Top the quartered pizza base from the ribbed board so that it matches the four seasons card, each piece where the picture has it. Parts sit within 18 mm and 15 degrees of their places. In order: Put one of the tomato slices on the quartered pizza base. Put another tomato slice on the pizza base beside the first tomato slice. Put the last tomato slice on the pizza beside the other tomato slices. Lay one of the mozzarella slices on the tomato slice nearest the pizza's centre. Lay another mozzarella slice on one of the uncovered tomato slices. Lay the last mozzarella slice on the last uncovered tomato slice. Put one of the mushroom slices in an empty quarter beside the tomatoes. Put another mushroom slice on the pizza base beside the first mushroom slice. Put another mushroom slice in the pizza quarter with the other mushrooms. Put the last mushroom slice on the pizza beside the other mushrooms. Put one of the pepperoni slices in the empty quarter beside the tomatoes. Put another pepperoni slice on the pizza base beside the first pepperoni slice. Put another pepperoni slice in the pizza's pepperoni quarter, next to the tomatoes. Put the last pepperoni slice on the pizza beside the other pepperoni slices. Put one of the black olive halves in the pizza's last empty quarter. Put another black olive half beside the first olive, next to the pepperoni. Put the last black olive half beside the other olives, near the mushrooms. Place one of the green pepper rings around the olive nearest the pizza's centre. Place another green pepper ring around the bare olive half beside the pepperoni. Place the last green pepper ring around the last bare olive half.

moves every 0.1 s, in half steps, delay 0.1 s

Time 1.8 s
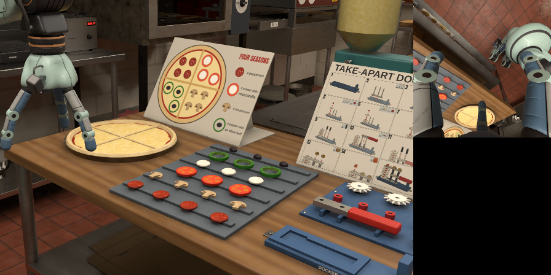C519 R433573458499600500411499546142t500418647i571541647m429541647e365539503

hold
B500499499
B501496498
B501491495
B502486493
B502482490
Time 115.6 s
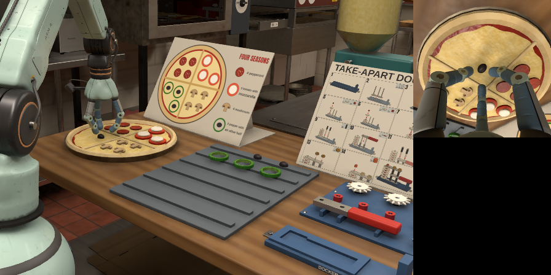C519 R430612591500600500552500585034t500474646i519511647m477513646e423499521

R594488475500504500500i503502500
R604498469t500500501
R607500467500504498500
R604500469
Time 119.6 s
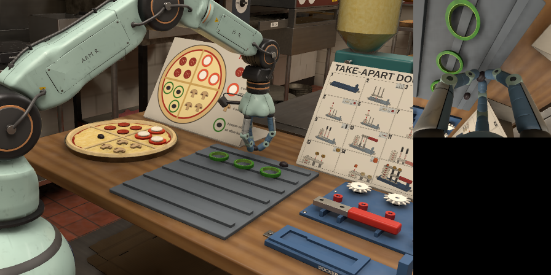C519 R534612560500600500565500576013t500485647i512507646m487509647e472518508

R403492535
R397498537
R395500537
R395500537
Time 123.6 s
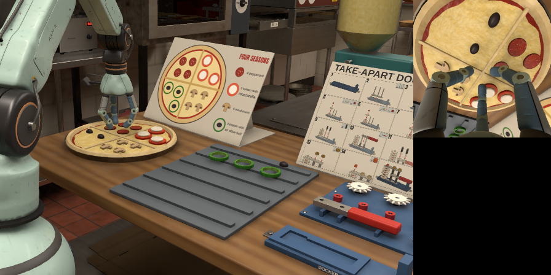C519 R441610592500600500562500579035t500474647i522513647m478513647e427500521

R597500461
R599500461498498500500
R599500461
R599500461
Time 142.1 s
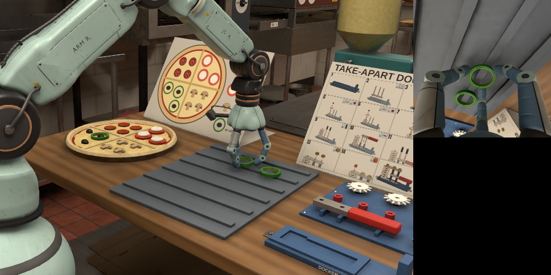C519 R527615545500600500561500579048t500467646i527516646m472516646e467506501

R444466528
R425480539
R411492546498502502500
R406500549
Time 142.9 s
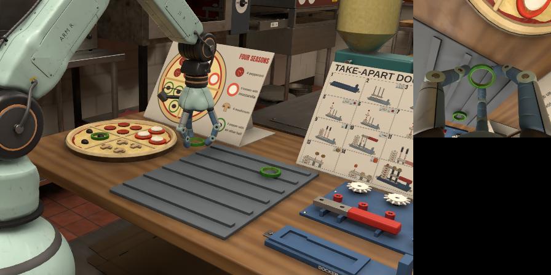C519 R494610562500600499561500579048t500467646i527516646m472516646e451497506

R406500547
R406500547
R406500547
R406500549502502502500
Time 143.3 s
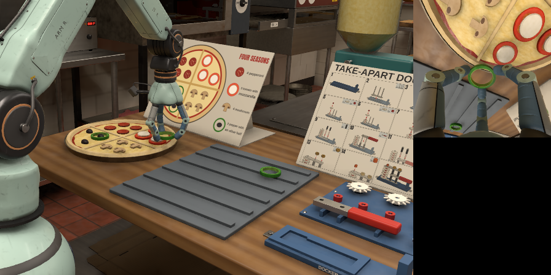C519 R473610573501600499561500579048t500467646i527516646m472516646e442496510

R404500549
R406500547
R406500547
R404500549
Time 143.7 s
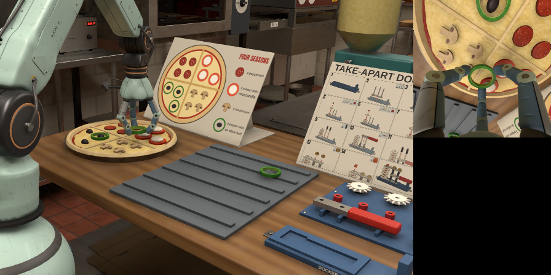C519 R452610584500600500562500578048t500467646i527516646m472516646e434496515

R404500549
R406500547
R406500547
R417504542
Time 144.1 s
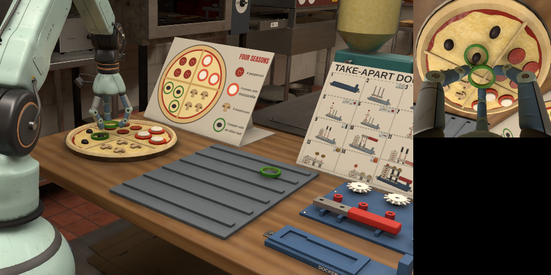C519 R429610596501600500562500578048t500467646i527516646m472516646e423501522

R427510537500502502500
R448518526
R467524518
R483526509i491493497
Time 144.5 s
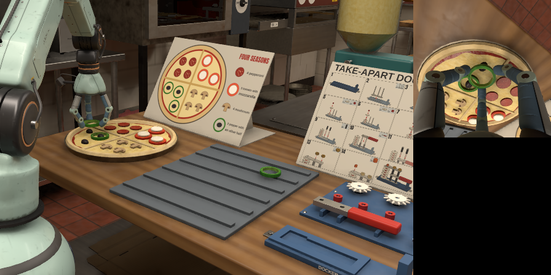C519 R417613602500600499563500578048t500467646i527516646m472516646e418505527

R496524502t500506499i493495498m508496498
R500518500t500502499i498498499m503499499
R500512500t500499500i501501500m499501500
Rt500497500i502502500m497502500
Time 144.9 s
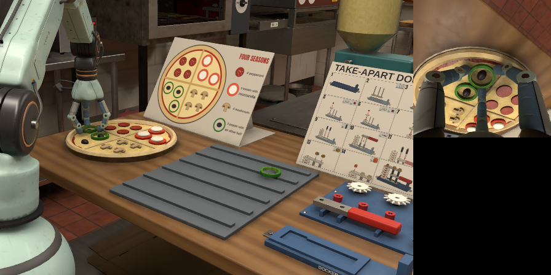C519 R416617602500600500563500578049t500467646i528516646m472516646e417508529

Rt500495500i504503500m496502500
Rt500494500i505504500m494503500
Rt500496500i505503500m494504500
R502498500m494504500
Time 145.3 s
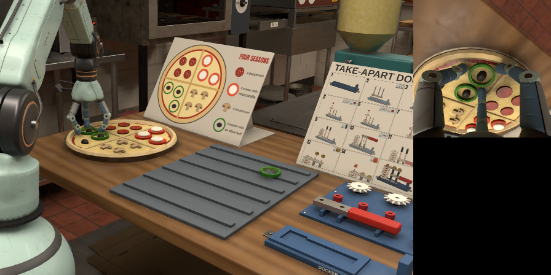C519 R416618602500600500563500578060t500461646i532519646m468518646e417508529

R502482498i502501501m496503501
R508466497t500498501i503501501
R531464482m500500501
R556472468m501499500
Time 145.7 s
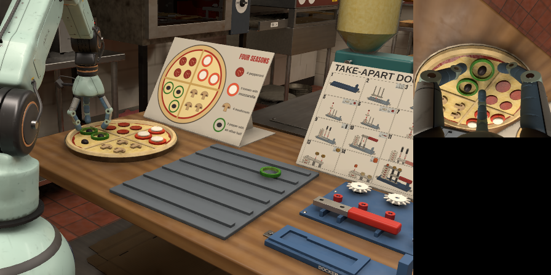C519 R417613602500600500563500578067t500459647i535521647m463522647e418506528

R575484459
R587494454
R592500452
R590500452500498498500
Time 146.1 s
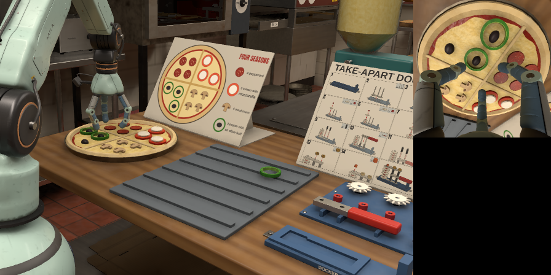C519 R435610592499600500563500578067t500458647i536521647m464521647e425500521

R588500450
R590500450
R592500450
R592500452
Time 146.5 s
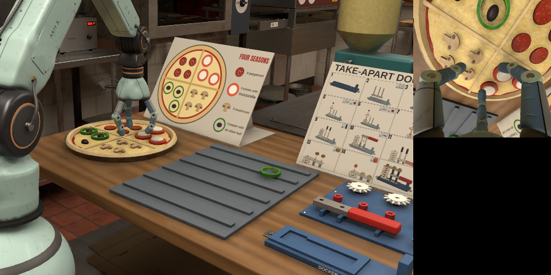C519 R454610581500600500562500578067t500458647i536521647m464521647e433496514

R590500452
R590500450
R590500450
R590500452
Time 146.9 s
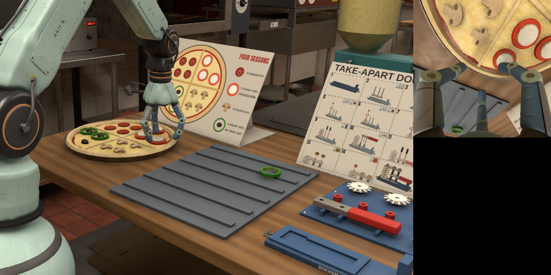C519 R474610570499600500562500578067t500458647i536521647m464521647e441495509

R592500450
R590500450
R590500452500498498500
R590500452
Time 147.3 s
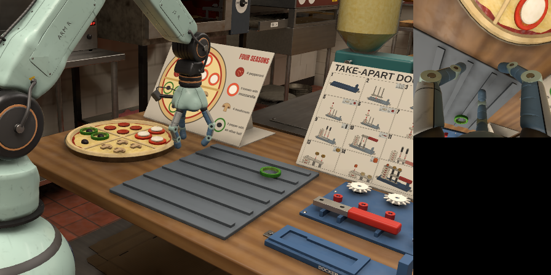C519 R494610560499600500562500579067t500458647i536521647m464521647e449496505

R590500450
R590500452
R590500452
R590502450498500498500
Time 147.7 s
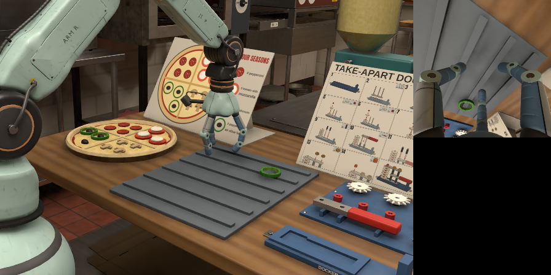C519 R514610549499600500561500579067t500458647i536521647m464521647e458499501

R590502450
R588504452
R581506456
R571508461
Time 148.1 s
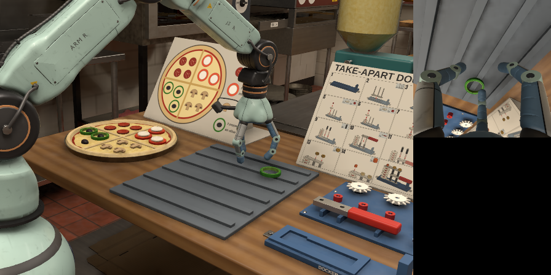C519 R533610538500600500561500579067t500458647i536521647m464521647e468504497

R554506472
R533504482
R515500491
hold
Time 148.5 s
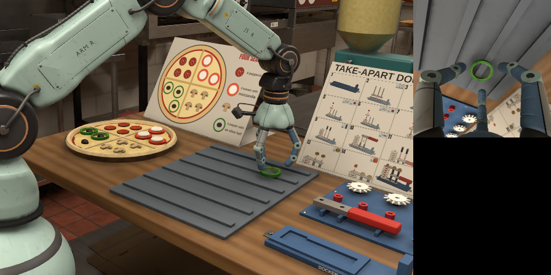C519 R544612532500600500561500579067t500458647i536521647m464521647e475510495

R500500500500498500500
hold
hold
R500514500
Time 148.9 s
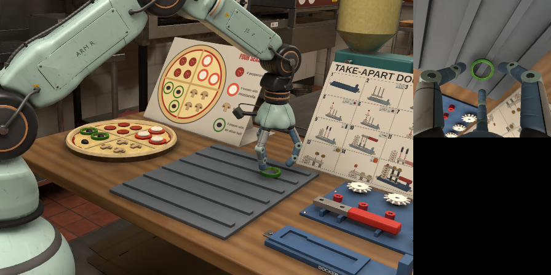C519 R544612532500600500561500580067t500458647i536521647m464521647e475510495

R500530500t500502500i499499500m501500500
R500532500t500505499i494497499m506497499
R500524500t500505500i495497500m504498500
R500514500t500512500i489494500m510494500
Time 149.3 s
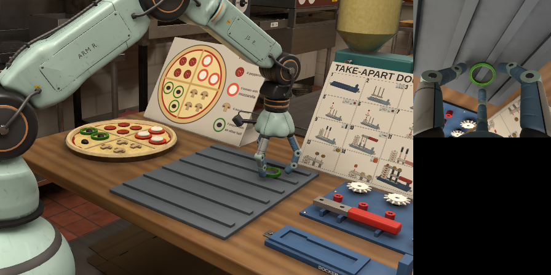C519 R544617532500600500561500580062t500461647i533519647m466520646e477512496

R500508500t500502500i498499500m502499500
Rt500506498i493496498m508496498
Rt500503499i497498499m502499499
Rt500507498i493496498m507496498
